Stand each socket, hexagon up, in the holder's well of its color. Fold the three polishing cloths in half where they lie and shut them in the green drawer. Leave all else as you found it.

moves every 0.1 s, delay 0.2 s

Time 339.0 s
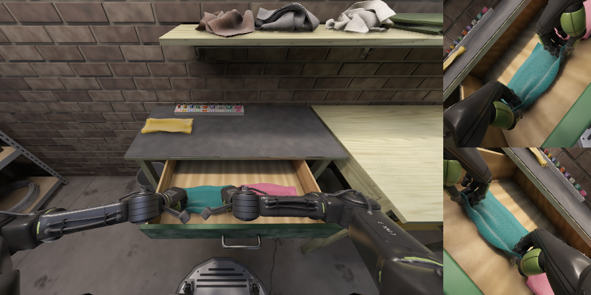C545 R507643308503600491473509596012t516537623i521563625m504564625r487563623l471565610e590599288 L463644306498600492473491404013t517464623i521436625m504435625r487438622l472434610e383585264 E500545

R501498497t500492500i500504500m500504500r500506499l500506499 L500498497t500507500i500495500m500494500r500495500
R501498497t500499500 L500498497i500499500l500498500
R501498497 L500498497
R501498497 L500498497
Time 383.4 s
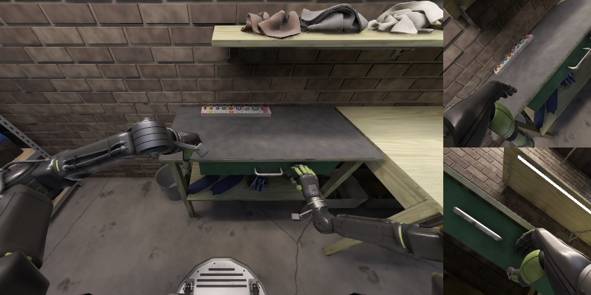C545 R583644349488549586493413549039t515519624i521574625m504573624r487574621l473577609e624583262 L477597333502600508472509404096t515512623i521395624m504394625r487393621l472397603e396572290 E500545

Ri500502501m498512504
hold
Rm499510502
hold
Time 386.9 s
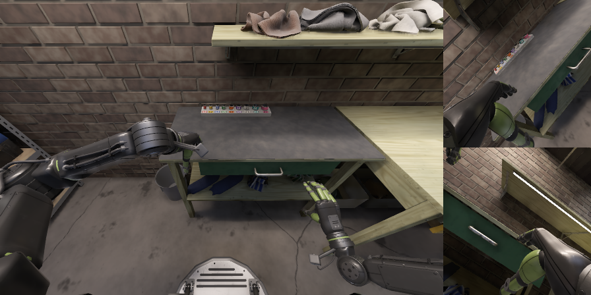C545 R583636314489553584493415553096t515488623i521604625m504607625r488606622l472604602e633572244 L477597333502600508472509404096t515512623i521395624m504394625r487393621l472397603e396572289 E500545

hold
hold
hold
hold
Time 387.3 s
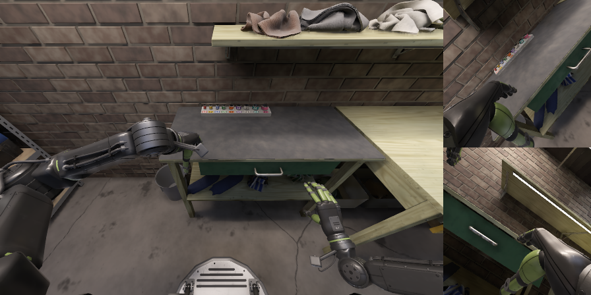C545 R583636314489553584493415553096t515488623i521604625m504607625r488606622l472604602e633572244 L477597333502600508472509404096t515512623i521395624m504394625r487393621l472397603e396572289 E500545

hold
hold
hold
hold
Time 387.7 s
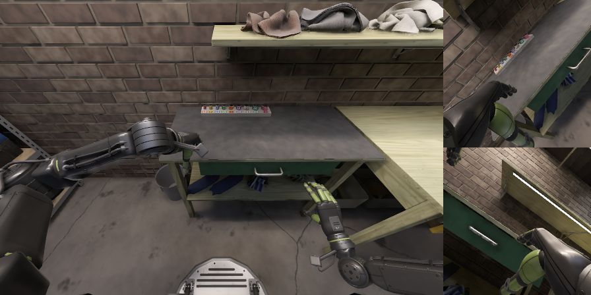C545 R583636314488553584493415553096t515488623i521604625m504607625r488606622l472604602e633572244 L477597333502600508472509404096t515512623i521395624m504394625r487393621l472397603e396572289 E500545

done
